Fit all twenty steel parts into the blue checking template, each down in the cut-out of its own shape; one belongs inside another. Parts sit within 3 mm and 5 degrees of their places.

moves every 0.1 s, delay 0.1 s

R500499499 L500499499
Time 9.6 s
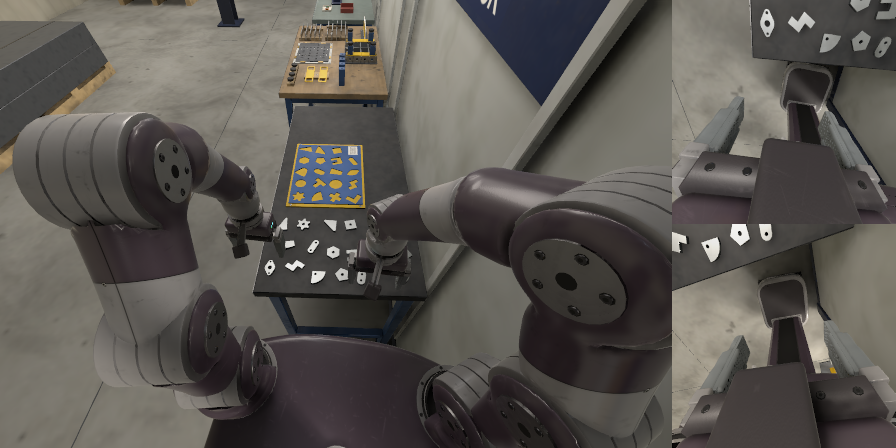C553 R525642316501600499599499489094e546535272 L455646337500600500599500489094e458537291

B500502500
B500507499
R500500499 B500513497
B499520496
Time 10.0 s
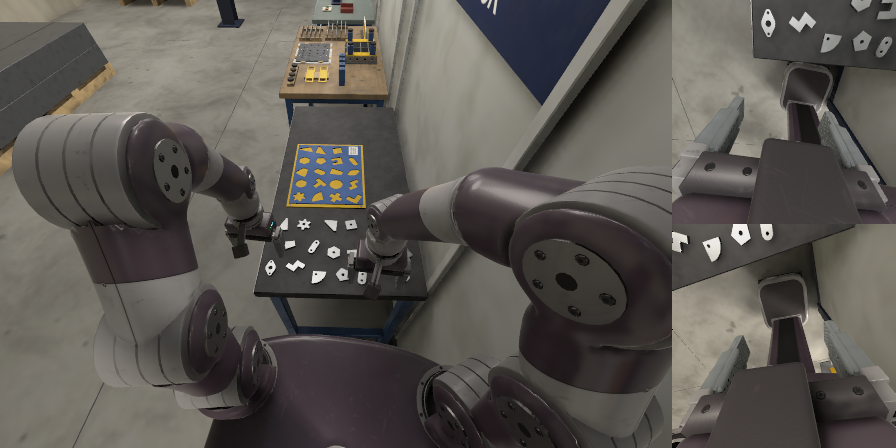C553 R524642316500600499599500489094e545535273 L454645337500600500599500489094e458537291

B499527495
B499534494
B499540493
B499545492
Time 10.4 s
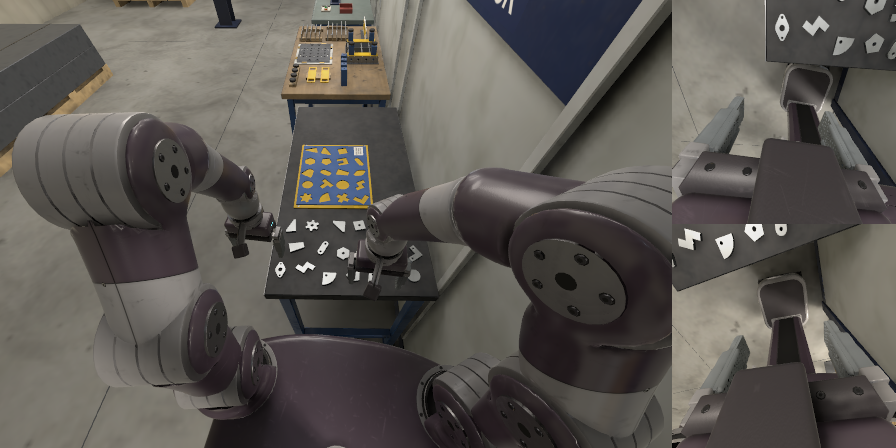C553 R524642316501600499599499489094e547535273 L454646337500600500599500489094e460537291

B499550491
B499555490
B499559490
B499563489
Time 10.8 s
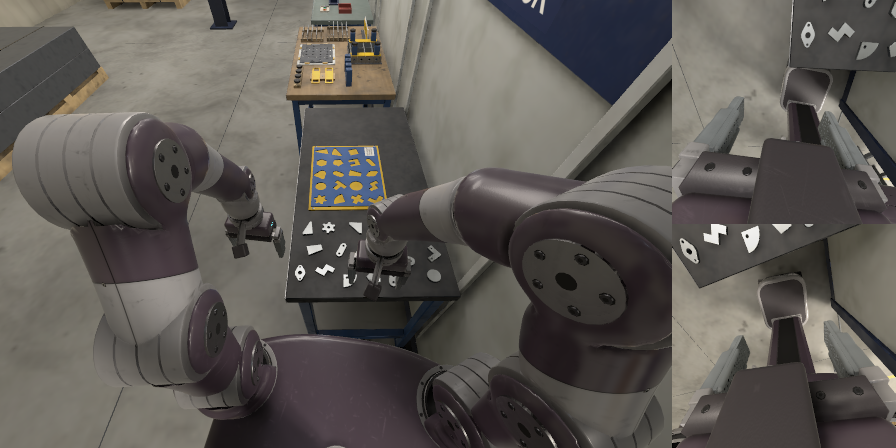C553 R524642316500600499599499488094e548535272 L454646337500600500599500489094e461537290

B498566488
B498569488
B498570488
B499572487
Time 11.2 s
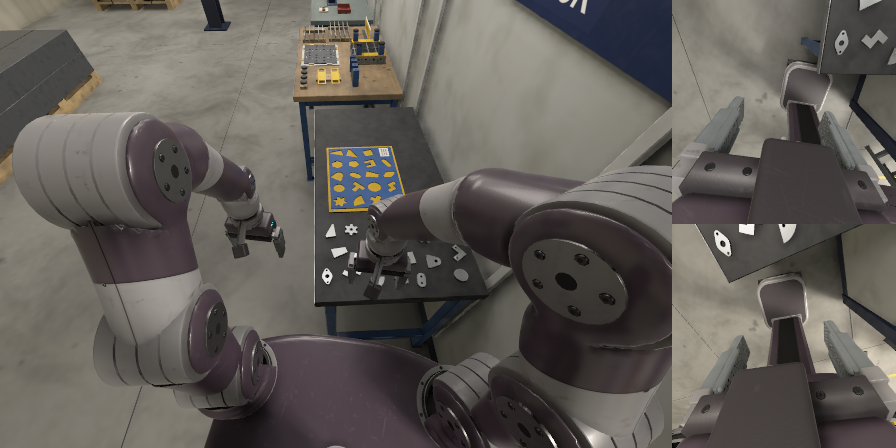C553 R525642316501600499599499488094e549535272 L455646337500600500599500489094e462537290

B499572487
B499572487
B498571487
B498571487
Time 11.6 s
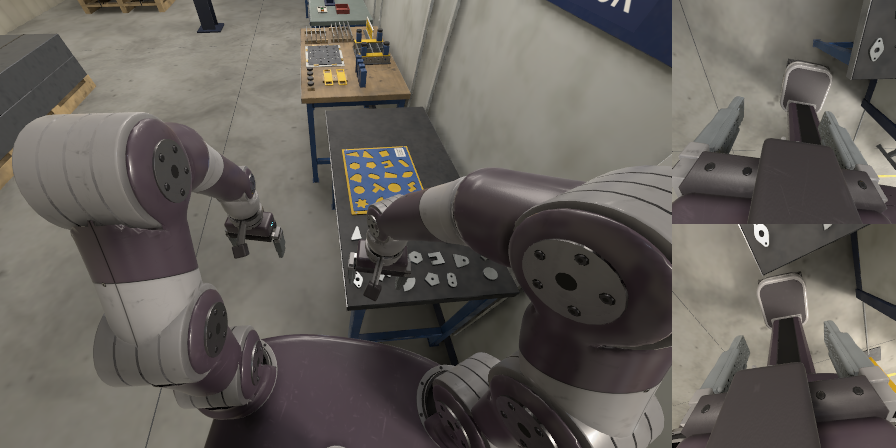C553 R525642316501600499599499488094e550535272 L455646337500600500599500489094e462537290

B499568488
B499565488
B499562489
B499559490
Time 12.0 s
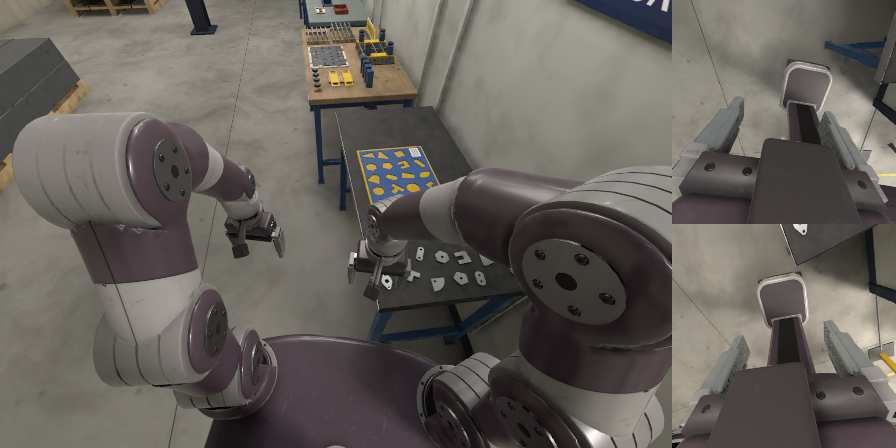C553 R525642316501600499599499488094e550535272 L455646337500600500599500489094e462537290

B499554491
B499549491
B499543492
L503499499 B499538493
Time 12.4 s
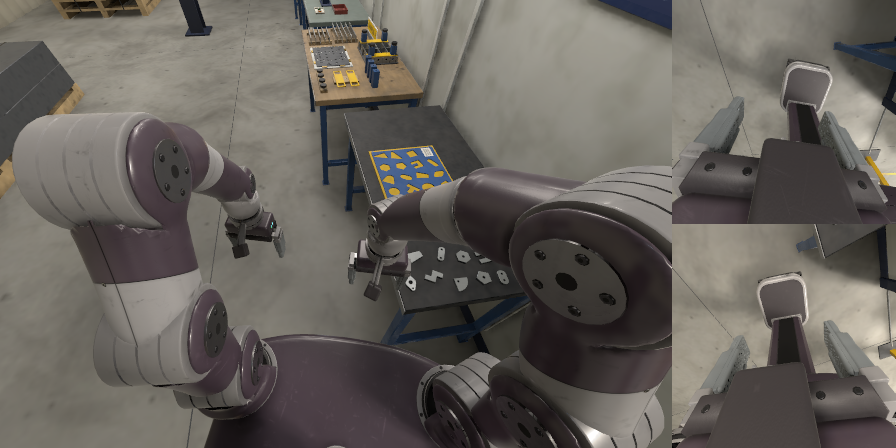C553 R525642316501600499599499488094e549535272 L455646337500600500599500489094e462537290

B499532494
B499525495
B499518497
B499512498
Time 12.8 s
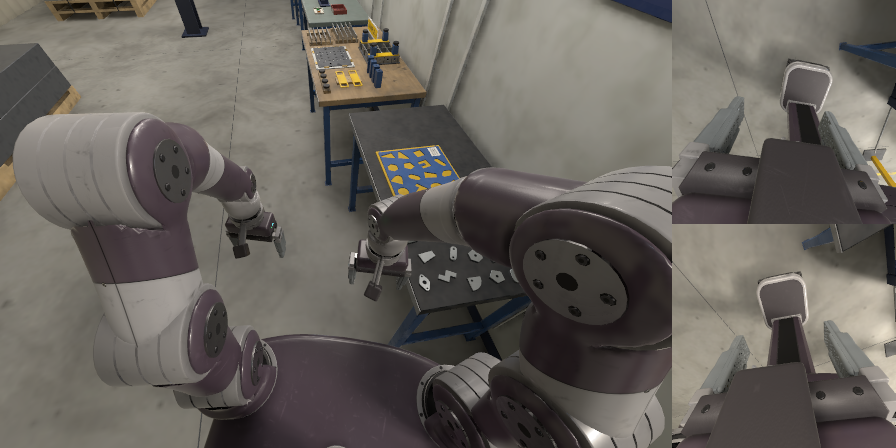C553 R525642316501600499599499488094e548535272 L455646337500600500599500489094e461537290

B500506499
B504504498
B511507496
B520512492
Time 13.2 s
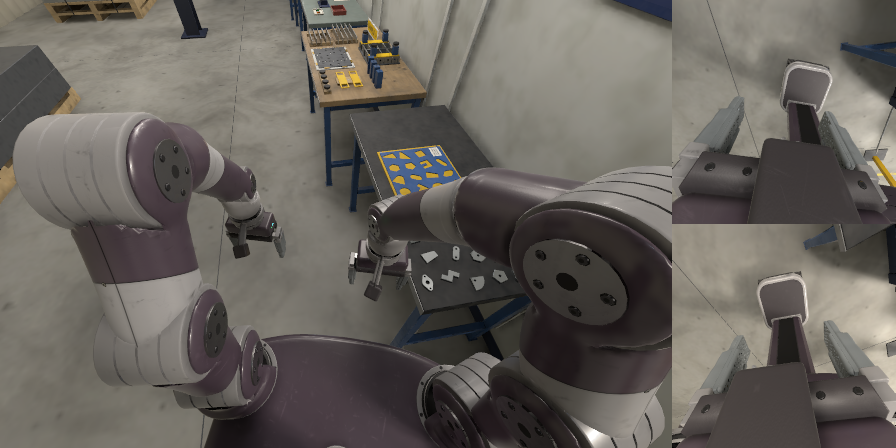C553 R525642316501600500599499488094e546535273 L455645337500600500599500489094e458537291

B529517488
B537523485
B544527482
B549530480
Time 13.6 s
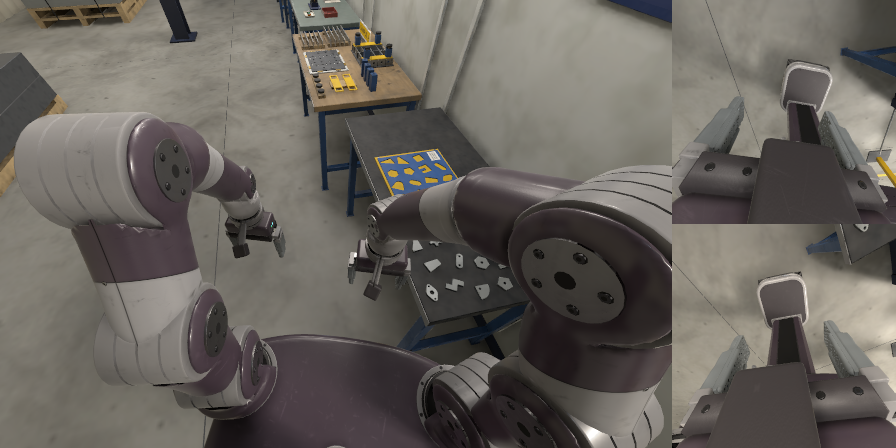C553 R525642316501600500599499488094e547535271 L455645337500600500599500489094e459537289

B554533478
B557535477
B559536476
B560536475
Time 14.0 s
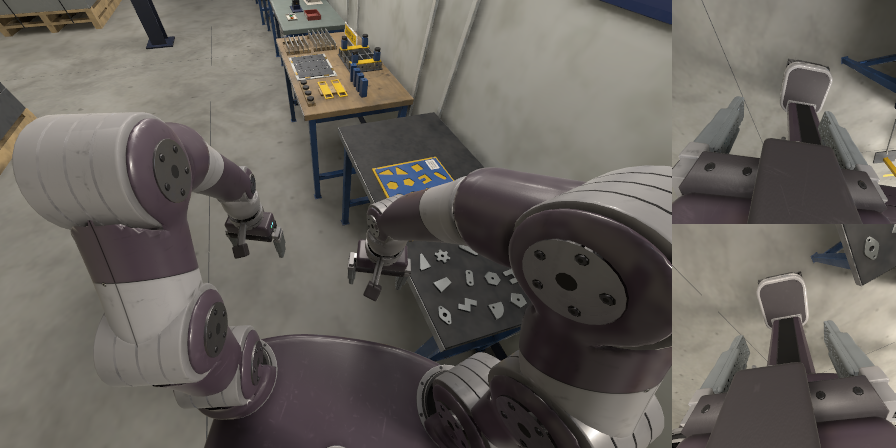C553 R525642316501600499599499488094e547535270 L455646337500600500599500489094e460537288

B559535476
B557534477
B553532478
B547529480
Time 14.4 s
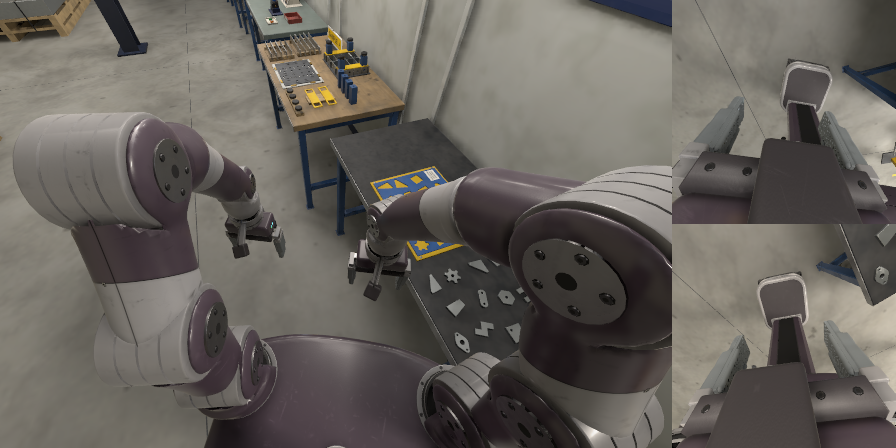C553 R525642315501600499599499488094e548535269 L455646337500600500599500489094e460537287

B541526483
B535522486
B527516489
B518511492
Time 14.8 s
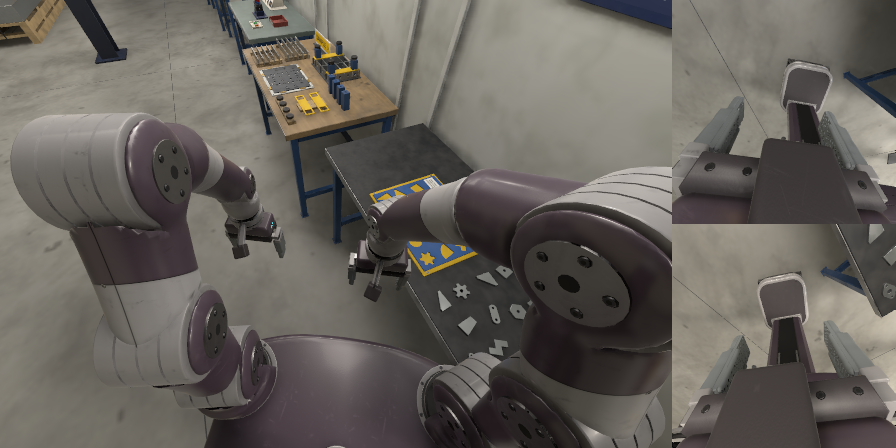C553 R525642315501600499599499488094e547535270 L455646336500600500599500489094e460537288

B509506496
B506501497
B510498494
B521497489
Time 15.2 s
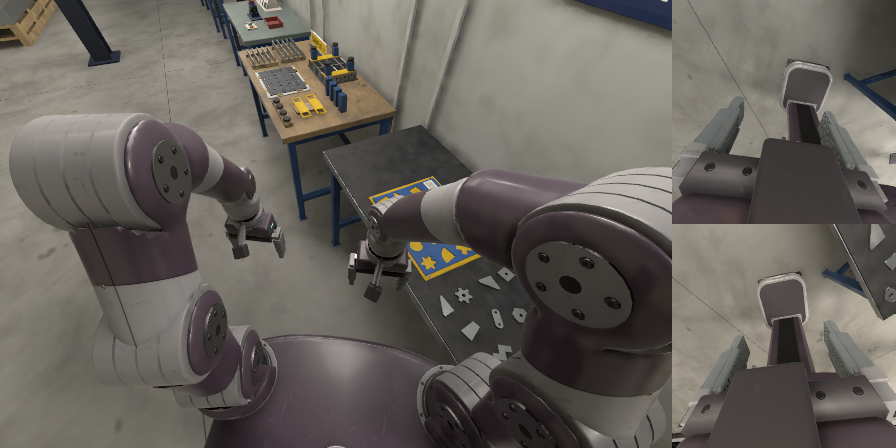C553 R525642315501600499599499488094e547535272 L455646336500600500599500489094e459537290

B532496483
B543494477
B551492472
B557491469
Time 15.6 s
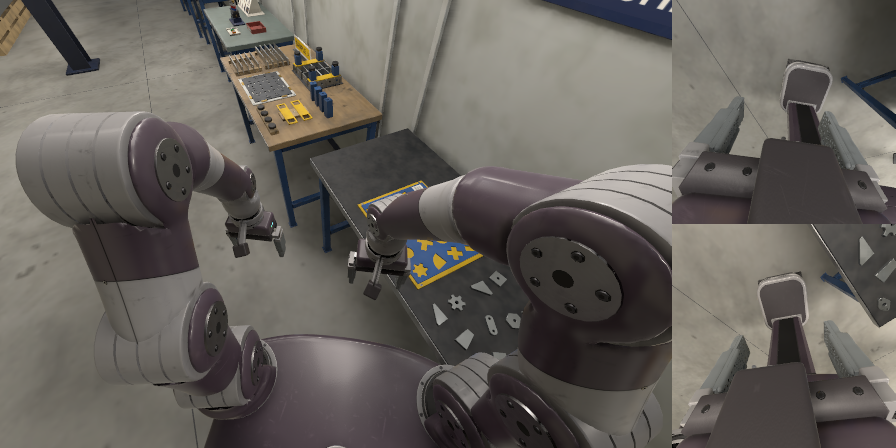C553 R525642317501600500599499488094e546535272 L455646338500600500599500489094e458537289

B561490467
R502499498 B564489465
B564489465
B563489465
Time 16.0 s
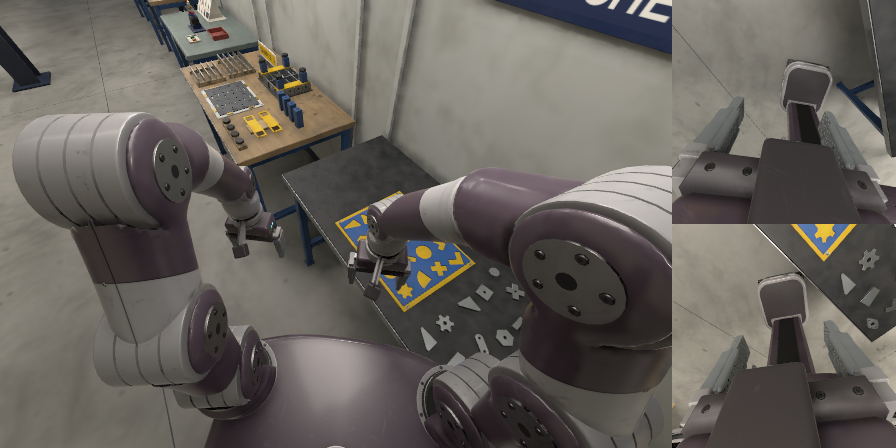C553 R525642316501600499599499488094e545535270 L455646337500600500599500489094e457537287

B560490467
B556491469
B549493473
B541494478
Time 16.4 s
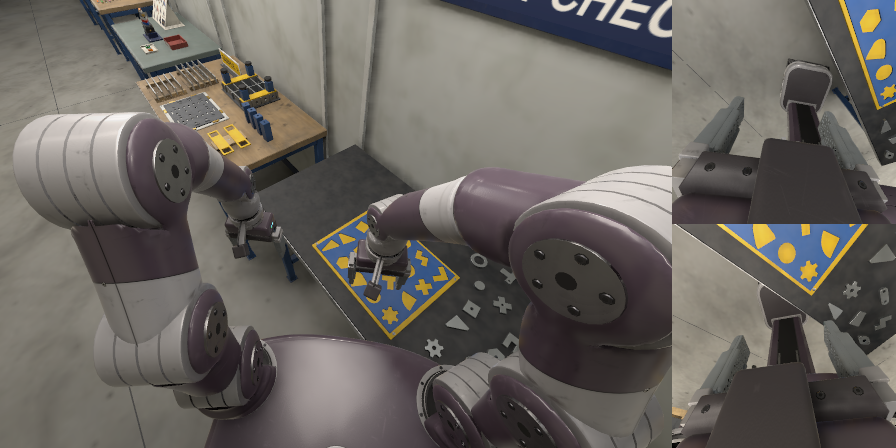C553 R525642315501600499599499488094e545535269 L455646336500600500599500489094e457537286

B531495483
B520497489
B509499495
hold
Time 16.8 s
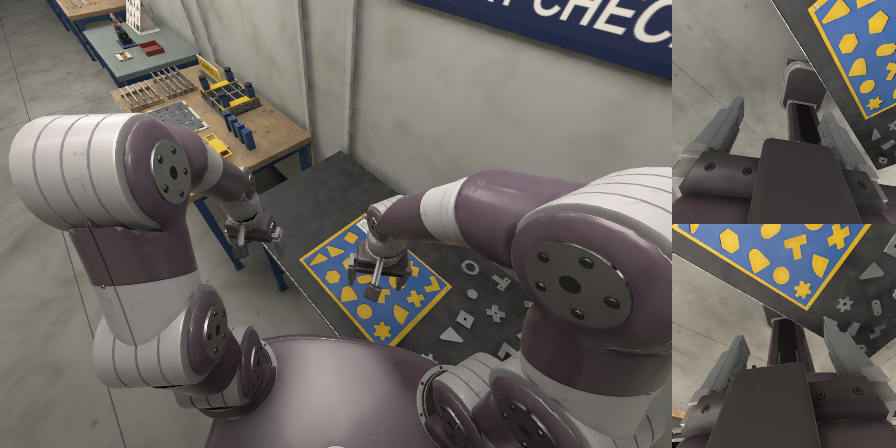C553 R525642315501600499599499489094e545535270 L454646336500600500599500489094e458537288

hold
hold
hold
hold
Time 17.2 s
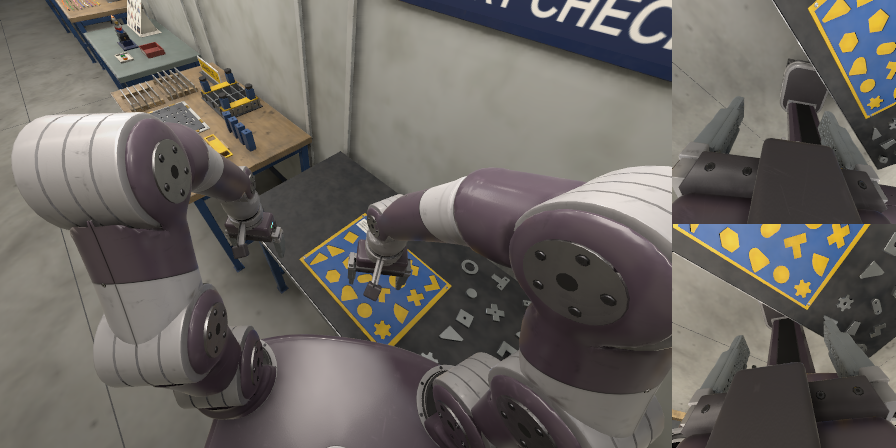C553 R525642316501600500599499488094e546535273 L455646337500600500599500489094e459537292

hold
hold
hold
R505502499500500500460 L495501495500498500500
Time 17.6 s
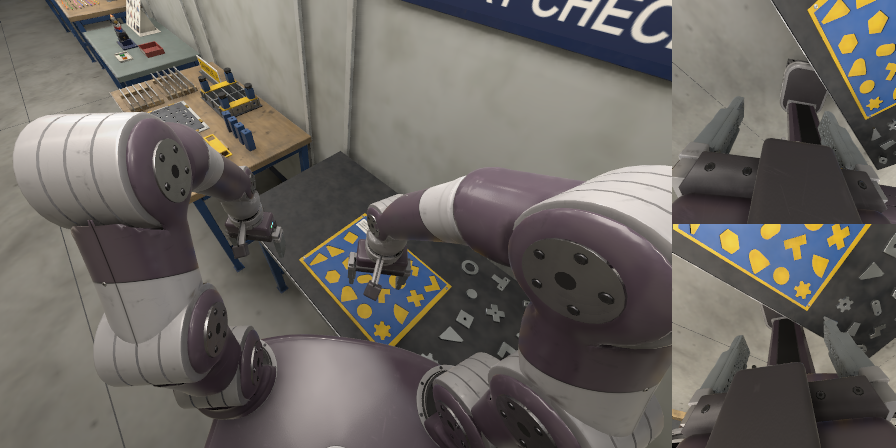C553 R525642316501600499599499488094e546535272 L455646337500600500599500489094e458537291

R513507502500500500460 L488503492500494500500
R527516506500501500473 L474508485500487500500
R540524510 L461513477500481500500
R549530511501501499500 L451518471500477501500
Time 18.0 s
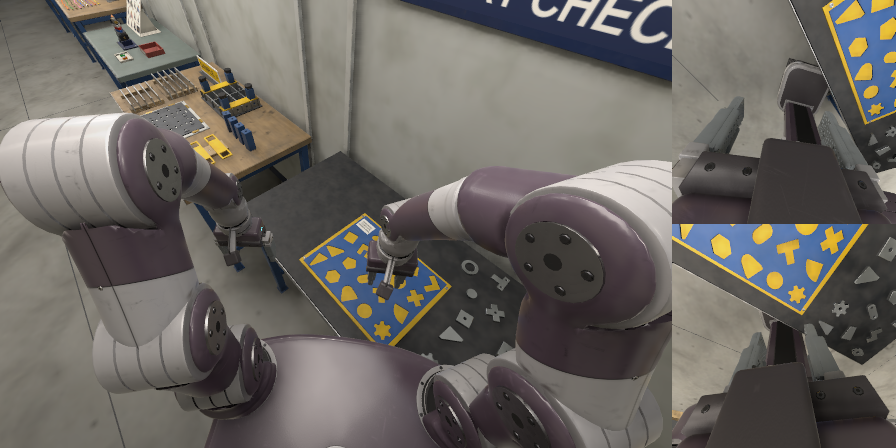C553 R533647318500600499599500488050e547536275 L447648332501600500600499503094e456537290

R553533512501501499500 L446520468500474501500
R555535512501502499500 L444522467500473501500
R556535512 L444524467499473501500
R557536512 L445526467499473502500
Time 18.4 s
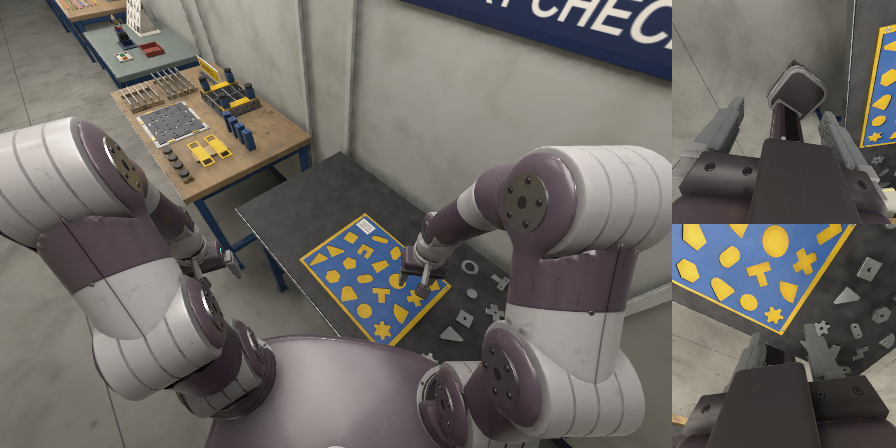C553 R554661323499600499599501486050e553542289 L425657319502600501592498539094e446539290

R556537512501501498500 L445527466499474502500
R556538512501502498500 L448527468499475502500
R556539512 L454525471499478502500
R556540512501501499500 L468518479500484502500
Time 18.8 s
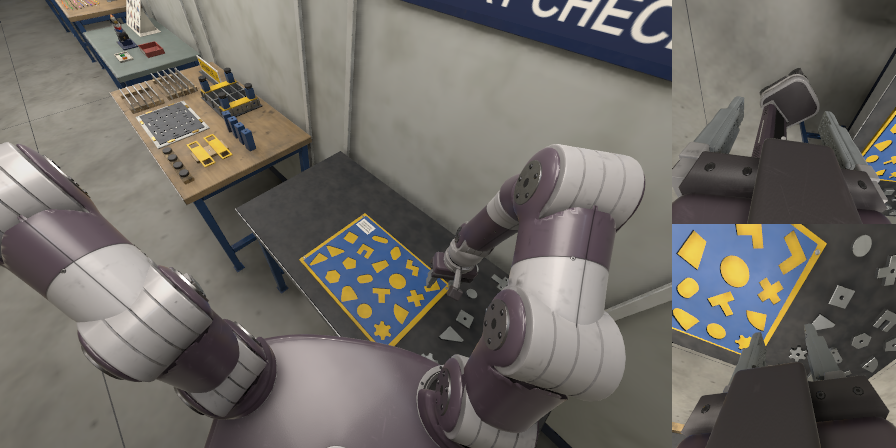C553 R577677329499600499599501484050e568554303 L403669306501600500572499570094e428547290

R556540512501502499500 L482509488500491502500
R557541512 L493503495
R557541512 L499500498499499501500
R553539511501501498500
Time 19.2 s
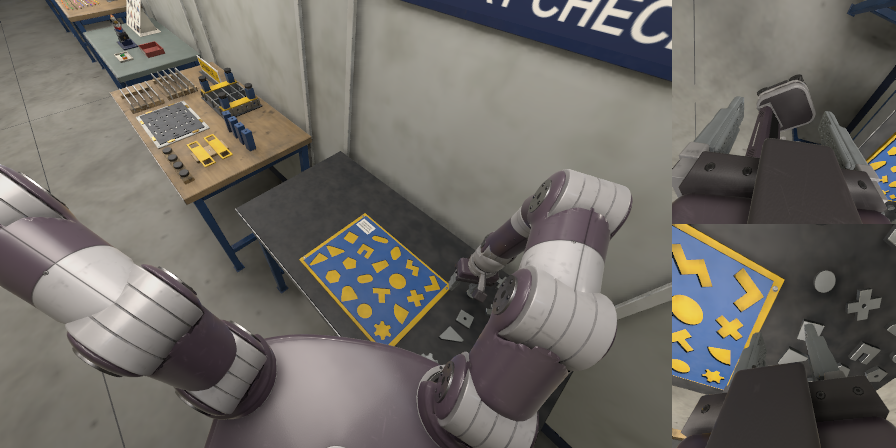C553 R600695335499600499598501482050e585571312 L396673302500600500563500578094e420551289

R546535509
R531524506501501499500
R517513504 L499500498
R507504502
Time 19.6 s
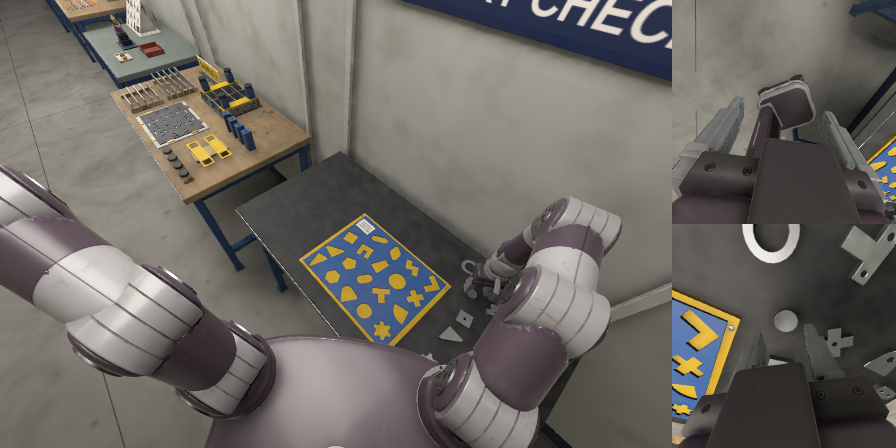C553 R616708338499600500598501481050e597587314 L396672302500600500563500578094e419551289

R502500500
hold
hold
hold
hold
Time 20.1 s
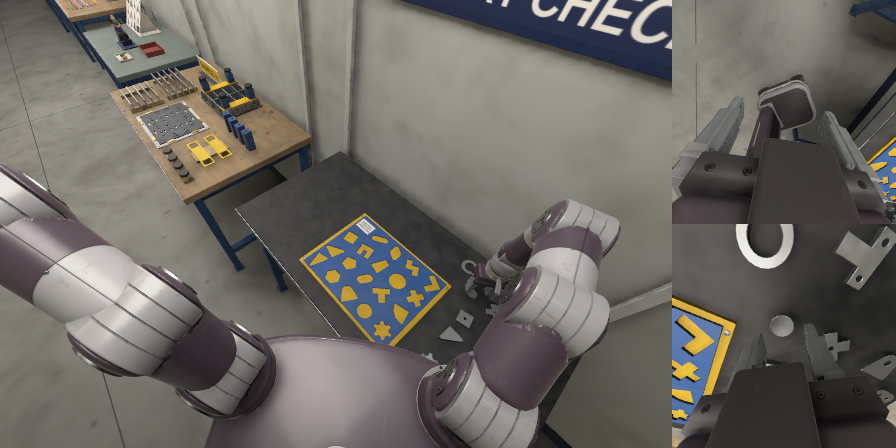C553 R617708339500600500598500481050e598589314 L396673302500600500563500578094e420551289

hold
R500498499 L500499498
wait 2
L500499499
hold
R499503499
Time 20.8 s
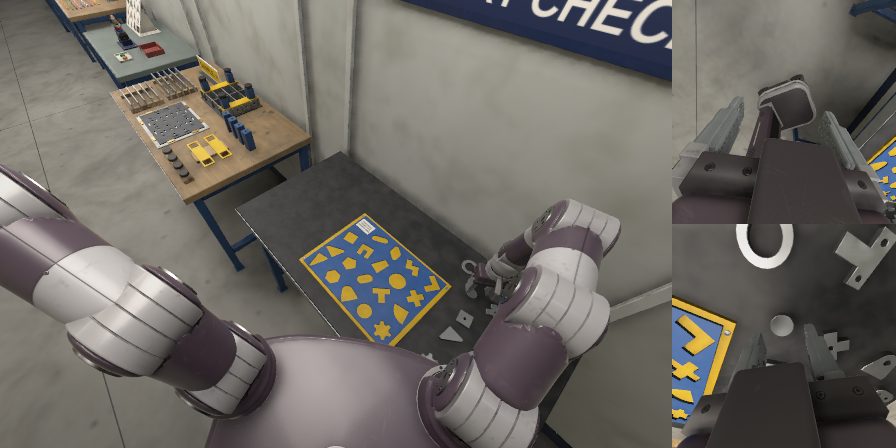C553 R617708339500600500598500481050e598589314 L396672301500600500563500578094e420551289

R498509500500499500500
R498514500
R499517500500499500500
R500516500
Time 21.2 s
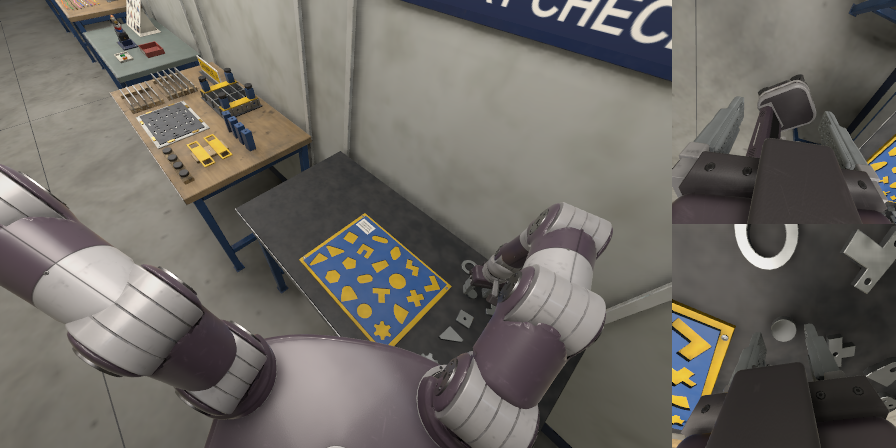C553 R617712339500600500598500482050e599592315 L396672301500600500563500578094e420551289

R500510500
R500504499
hold
hold
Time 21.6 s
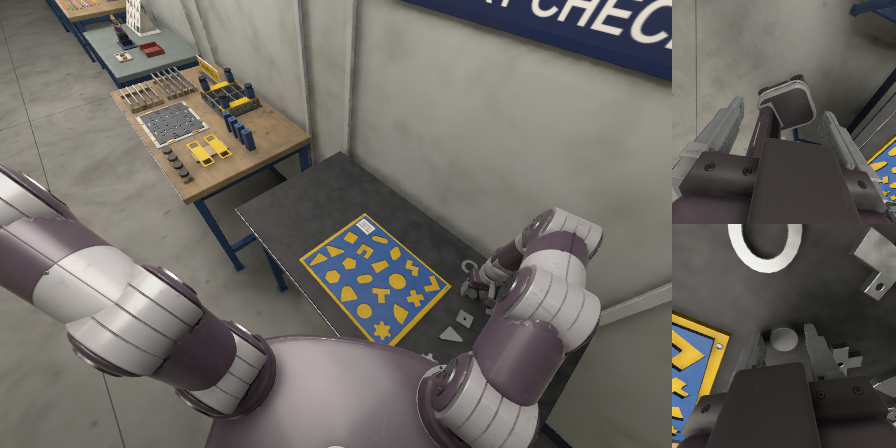C553 R617717339499600500598500482050e599596316 L396672301500600500563500578094e420551289

hold
R500500499500500500474
hold
hold
hold
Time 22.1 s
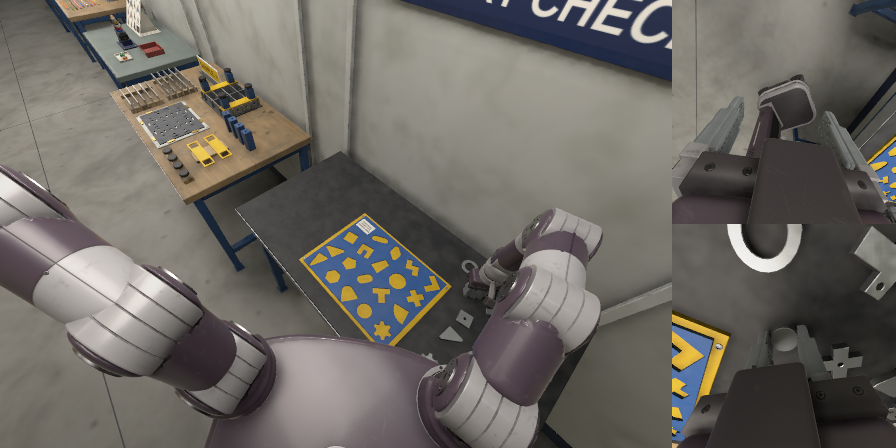C553 R617717339500600500598500482033e599596316 L396672301500600500563500578094e420551289

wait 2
R499494499
R499488499
R498482500
R494478500
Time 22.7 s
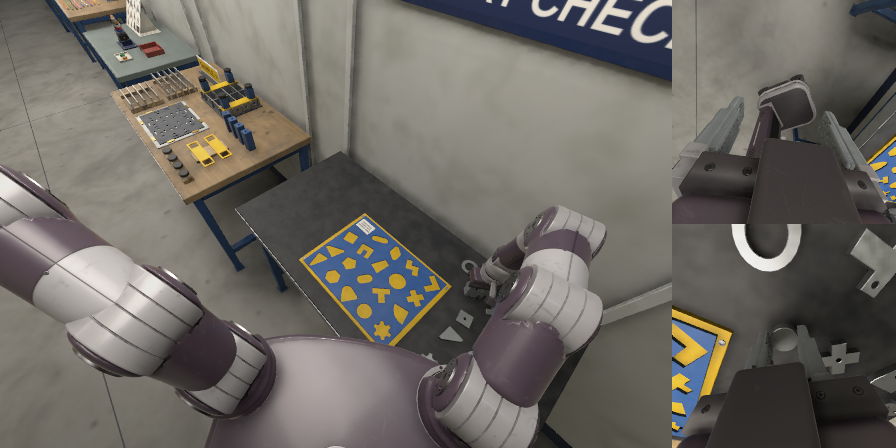C553 R616714339500600500598500482033e599594315 L396672301500600500563500578094e420551289

R481477503
R465481507
R451487510
R444492511
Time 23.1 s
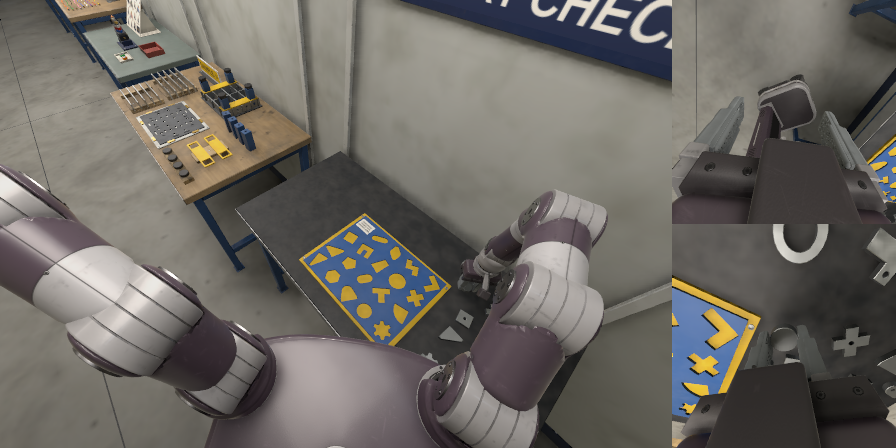C553 R606706342500600500598500482033e592586317 L396672301500600500563500578094e420551289

R441496512
R440499512500501501500
R440500512
R440502511
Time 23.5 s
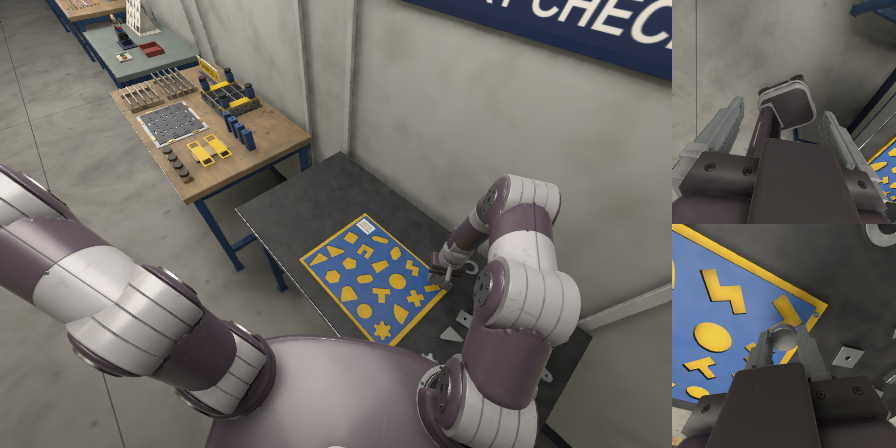C553 R582704347501600500598499481033e576582322 L396673301500600500563500578094e420551289

R443504510
R450504509
R465503506
R481501503501501501500
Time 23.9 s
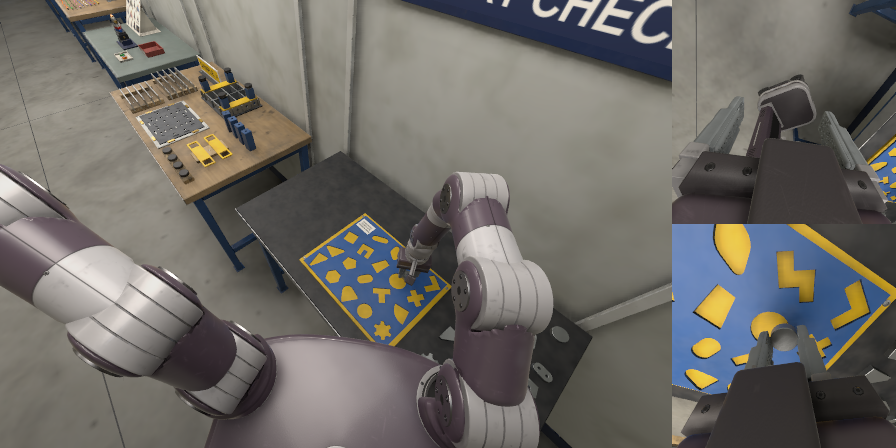C553 R559706351501600500598499481033e559583326 L396673301500600500563500578094e420551289

R493501501
hold
hold
R500499499
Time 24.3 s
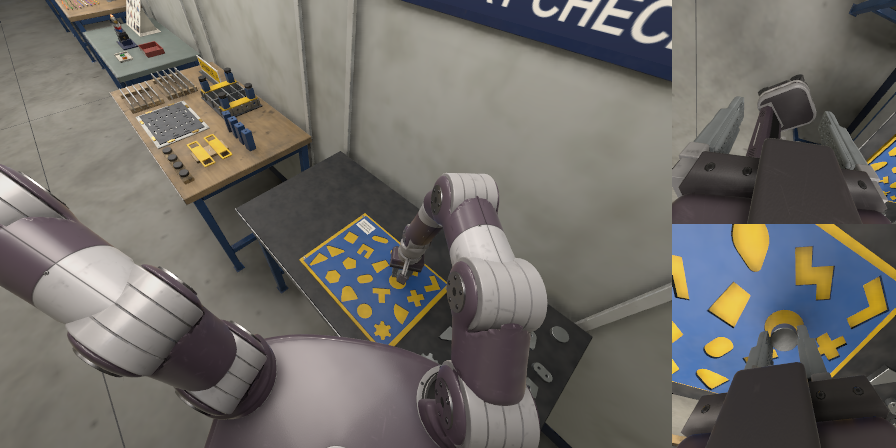C553 R556706351500600500598500480033e555584326 L396673301500600500563500578094e420551289

R500500499
R499505496
R499511494
R500514494
R500513497
